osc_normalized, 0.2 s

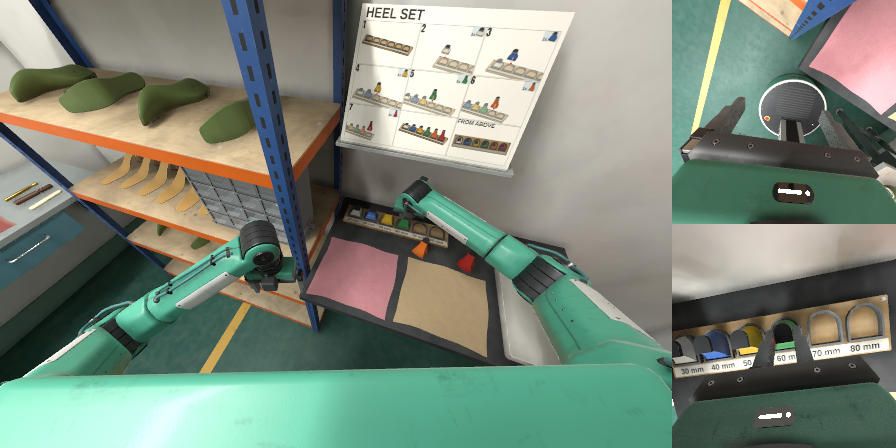R 733 -295 68, 40 -15 -91, -35 -94 0, 26. L 398 146 154, 0 0 -100, 0 -100 0, 110. Base. Camera 133 -2 730, 65 -1 -76, -2 -100 0

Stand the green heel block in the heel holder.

[0.000, 0.000, 0.000, 0.000, 0.000, 0.000, -0.02, 0.000, 0.000, 0.000, 0.000, 0.000, 0.000, -1.00, 0.000, 0.000, 0.000]
